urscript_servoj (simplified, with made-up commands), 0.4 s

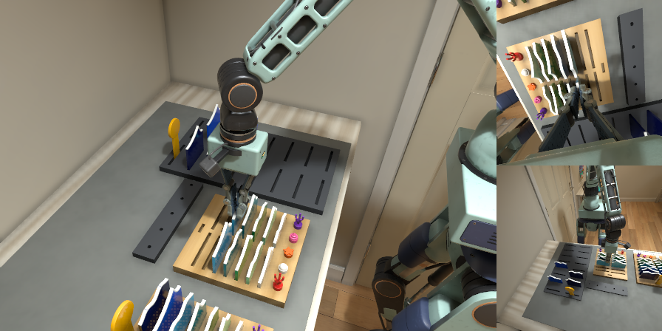R joints -15 39 9 101 -9 41 119, 497 187 99, 0 0 -100, 100 1 0, 5. Torso joints 429. Base. Camera 308 710 688, 23 -72 -65, -94 -34 4
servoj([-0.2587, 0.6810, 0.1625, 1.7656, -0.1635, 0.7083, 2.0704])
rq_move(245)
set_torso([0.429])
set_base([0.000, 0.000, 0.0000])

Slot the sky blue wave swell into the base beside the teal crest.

servoj([-0.2595, 0.6820, 0.1618, 1.7667, -0.1639, 0.7059, 2.0717])
rq_move(218)
